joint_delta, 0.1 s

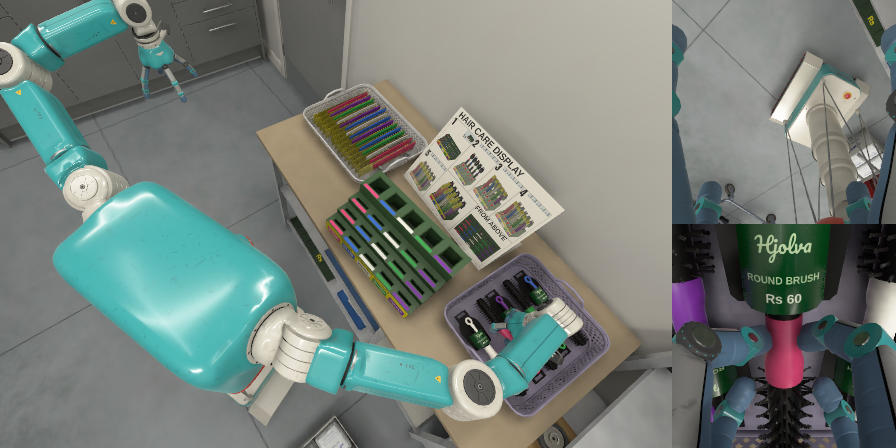R joints 37 81 -43 54 92 -80 -131, 404 -699 51, 0 1 -100, -34 94 1, 39, tips 0 -17 122, 18 0 122, 0 35 123, -35 0 122. L joints 109 96 -91 99 -67 98 8, 401 456 317, 0 -1 -100, 96 -30 1, 126, tips 0 73 123, 73 0 123, 0 -73 123, -73 0 123. Torso joints 439. Base. Camera -6 -357 981, 40 23 -89, 56 -83 4

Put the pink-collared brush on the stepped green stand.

R517543518545507459514485t500511494i484500491m500481494r518500495 B500500500
